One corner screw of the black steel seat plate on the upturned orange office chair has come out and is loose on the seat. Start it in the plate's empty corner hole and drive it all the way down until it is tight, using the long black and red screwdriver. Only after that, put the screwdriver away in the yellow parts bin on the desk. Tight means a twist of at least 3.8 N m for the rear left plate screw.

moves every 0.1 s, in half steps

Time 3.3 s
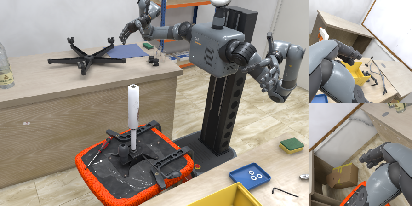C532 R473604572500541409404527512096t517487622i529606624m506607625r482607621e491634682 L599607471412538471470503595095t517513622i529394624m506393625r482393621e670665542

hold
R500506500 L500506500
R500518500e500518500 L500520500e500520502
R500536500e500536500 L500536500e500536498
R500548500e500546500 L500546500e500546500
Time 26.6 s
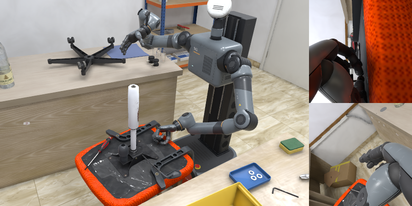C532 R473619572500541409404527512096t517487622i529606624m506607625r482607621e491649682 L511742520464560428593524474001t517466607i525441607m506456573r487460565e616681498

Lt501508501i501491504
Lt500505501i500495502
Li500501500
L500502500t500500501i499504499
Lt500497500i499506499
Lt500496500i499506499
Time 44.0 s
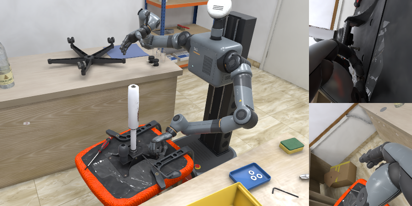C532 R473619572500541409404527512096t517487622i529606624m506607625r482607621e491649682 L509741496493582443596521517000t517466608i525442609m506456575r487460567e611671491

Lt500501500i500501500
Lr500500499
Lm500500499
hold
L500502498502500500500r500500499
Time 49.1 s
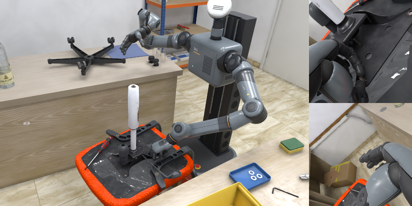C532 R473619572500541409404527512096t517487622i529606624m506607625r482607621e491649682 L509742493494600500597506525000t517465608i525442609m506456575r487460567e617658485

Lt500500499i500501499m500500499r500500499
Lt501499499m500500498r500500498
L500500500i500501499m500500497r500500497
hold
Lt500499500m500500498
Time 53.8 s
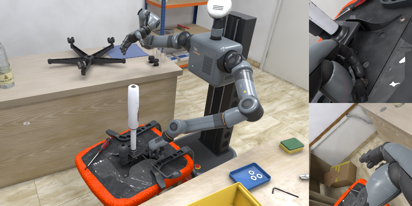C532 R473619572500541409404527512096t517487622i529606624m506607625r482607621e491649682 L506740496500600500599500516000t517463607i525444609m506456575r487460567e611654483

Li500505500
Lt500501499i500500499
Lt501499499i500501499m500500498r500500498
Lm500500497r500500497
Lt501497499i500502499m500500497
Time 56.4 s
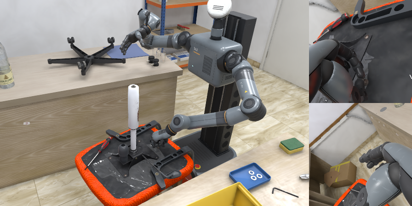C532 R473619572500541409404527512096t517487622i529606624m506607625r482607621e491649682 L511738514497600501600503493000t517462608i524447609m506456569r487459562e614653483

L520502553502528502500r500501501
L518502548502524502500t500499499i500501499
L510506531502514502500
L503510510504506498500
L498508496515502492500t500498499i500502499
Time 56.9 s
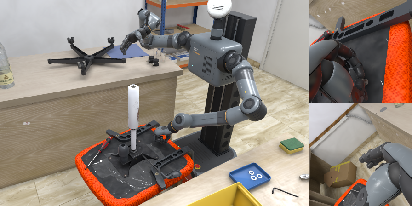C532 R473619572500541409404527512096t517487622i529606624m506607625r482607621e491649682 L515740524495600504597506475000t517463607i524447609m506456570r487460563e613653483

L495506491526500485500
L493506489530500481500
L491506487528500481500
L491506477522496484500e437446501
L494504483518496488500e471482503
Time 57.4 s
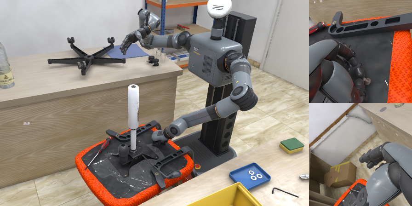C532 R472620573500541409404527513096t517487622i529606623m506607625r482607621e491649682 L513741521509596527597497476000t517462607i524448608m506456570r487460563e598638481

L498502496518500488500m500500501e490510503
L498500498518500488500
L496502496520500488500
L496506496522500486500
L496506496515500492500
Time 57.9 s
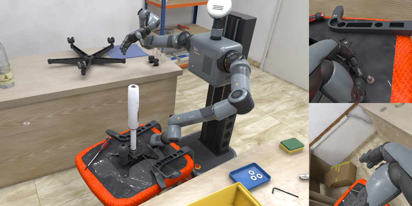C532 R473619572500541409404527512096t517487622i529606624m506607625r482607621e491649682 L513742520519588544597491475000t517461607i524448608m506456571r487460563e597645482

L496504496
hold
hold
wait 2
Lt501500500i500499500
Lt500503500i500496500m500500502r500500502
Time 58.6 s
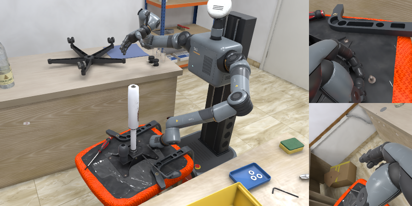C532 R473619572500541409404527512096t517487622i529606624m506607625r482607621e491649682 L512742520520587546597491475000t517461607i524448608m506456571r487460563e597646482

Lt500507501i501491501m500500503r500500504
Lt500508501i501491501m500500504
Lm500500502
hold
hold
hold
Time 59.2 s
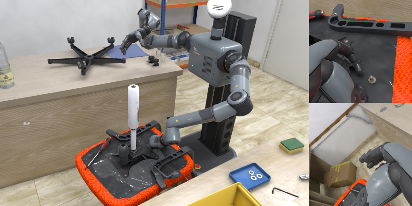C532 R473619572500541409404527512096t517487622i529606623m506607625r482607621e491649682 L512742520520587546597491475005t517470608i525438609m506456575r487460567e597646482

L502496500496500504500t500503500i500496500
L504486504485500508500e497462494
L501484506479500512500e493444493
L501486506480500512500e488450497
L504492502483500510500e496464498
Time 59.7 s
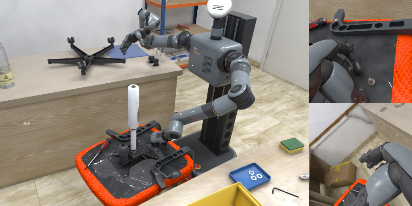C532 R472619573500541409404527512096t517487622i529606624m506607625r482607621e491649682 L513740520513594533597495476010t517472608i526434609m506456575r487460567e596637481

L504494502483500510500
L507494513482502512500
L508492517480502514500
L509494511476500515500
L507492509472500519500
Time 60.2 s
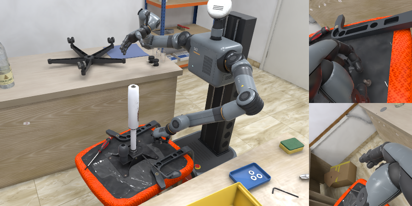C532 R473619572500541409404527512096t517487622i529606624m506607625r482607621e491649682 L514738522502599513597502476010t517472608i526434609m506456575r487460567e607644481

L503492506472500517500
L502496504483500510500
hold
hold
hold
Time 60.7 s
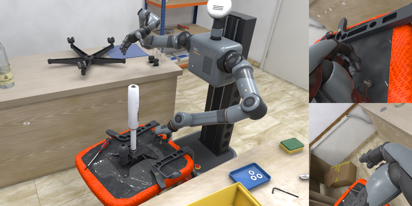C532 R472619572500541409404527512096t517487622i529606624m506607625r482607621e491649682 L514737523495600503597505476010t517472608i526434609m506456575r487460567e613651482

L502498502t500496500i500504500
L505498507t500495500i500505500
L509504513i500505500
L510510515i500506500
L507514511i500506500
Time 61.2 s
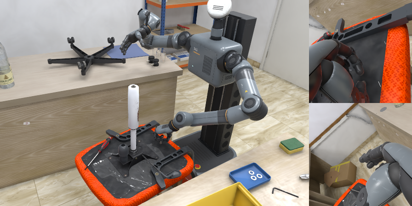C532 R473619572500541409404527512096t517487622i529606623m506607625r482607621e491649682 L516738525495600503597505476002t517467608i525441609m506456575r487460567e614652483

L504514504
L502512500t500498499
L498506498t500496500
L495502493t500496500
L491500487t500499500i500502499
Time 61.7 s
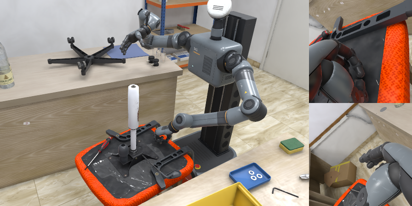C532 R473619572500541409404527512096t517487622i529606624m506607625r482607621e491649682 L515740524495600503597505476000t517464608i525445609m506456575r487460567e614654483

L490500483t501497498i500505497m500500498r500500498
L490500483t500499500i500500499m500500501r500501500
L490500483i500498501m500500501r500500501
L490498485m500500501r500500501
L492500485i500499501
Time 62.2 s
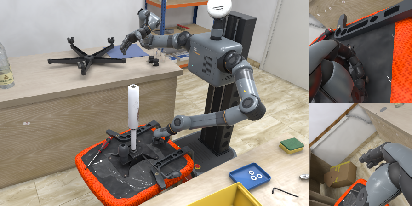C532 R473619572500541409404527512096t517487622i529606624m506607625r482607621e491649682 L513740520495600503597505476000t518463608i525445609m506456575r487460567e612652483

L494500485t499503500i500497500
L495496489t500504500i501496500
L496492496t500502500i500497500
L502486504t500506500i500494500
L505482507t500507500i501493500
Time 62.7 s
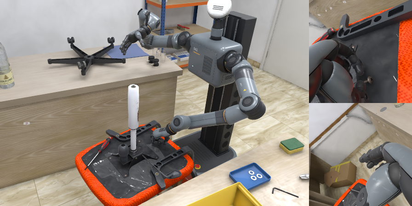C532 R472619572500541409404527512096t517487622i529606624m506607625r482607621e491649682 L512738519495600503597505476003t517468608i525439609m506456575r487460567e611650482

L504486504
hold
hold
hold
L504496504483502510500t500501500
L507494509463504522500i500499500e535544514
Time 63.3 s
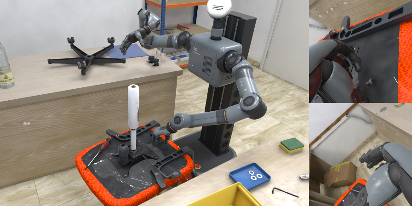C532 R472620572500541409404527512096t517487622i529606623m506607625r482607621e491649682 L512737519493600498597507475010t517473608i526435609m506456575r487460567e614651482

L511494511455504525500t500501500
L511492513455506525500
L509492513455506525500
L507494513455504527500
L507494513455504527500
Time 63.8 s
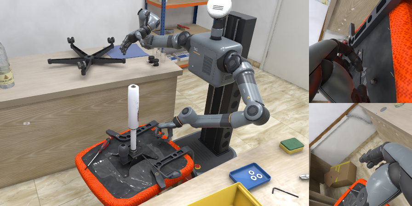C532 R472619572500541409404527512096t517487622i529606624m506607625r482607621e491649682 L514734521470586459593516466011t517473608i526434609m506456575r487460567e622664488

L506494515457506525500
L506494515457506525500
L506496515455504525500e500534520
L507496513455504525500
L505496513459504523500
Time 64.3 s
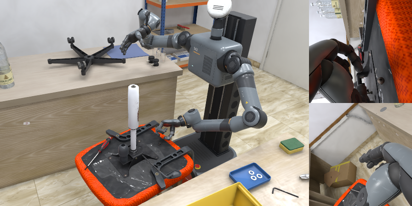C532 R473619572500541409404527512096t517487622i529606623m506607625r482607621e491649682 L515731523451554431587521455011t517473608i526434609m506456575r487460567e623674494

L503498508474504515500
hold
hold
hold
L499516494
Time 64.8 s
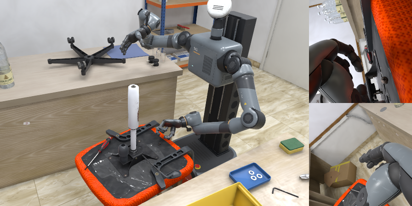C532 R473619572500541409404527512096t517487622i529606624m506607625r482607621e491649682 L515731524447542426585521451011t517473608i526434609m506456575r487460567e623676495

L495530487500502500500
L495532487500504500500
L495528491
L497526494
L498520496500502498500
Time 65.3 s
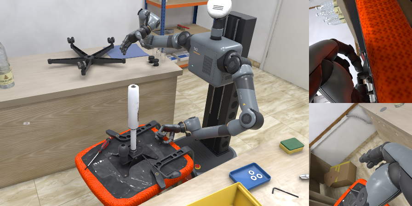C532 R473619572500541409404527512096t517487622i529606623m506607625r482607621e491649682 L514738521446542427584521450011t517473608i526434609m506456575r487460567e621678496

hold
L500502500
hold
hold
L505502505t500499500i500501500
L507504509t500497500i500503500
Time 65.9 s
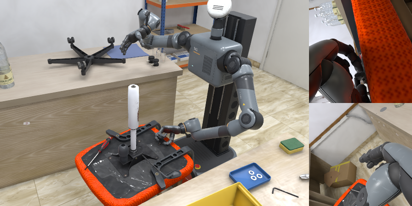C532 R472619572500541409404527512096t517487622i529606624m506607625r482607621e491649682 L514740522446543428584520449011t517473608i526434609m506456575r487460567e621678496

L505504507t500495500i499505500
Li500505500
Li500505500
Li499505500
Lt500499500i500505500
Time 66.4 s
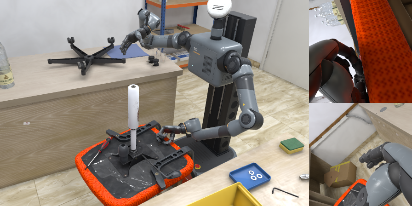C532 R473619572500541409404527512096t517487622i529606624m506607625r482607621e491649682 L515740522446543428584520449002t517468608i525442609m506456575r487460567e621679497

Lt500498500
Lt500497500
Lt500496500
Lt500498500
Lt501497498i500504498m500500499r500500499
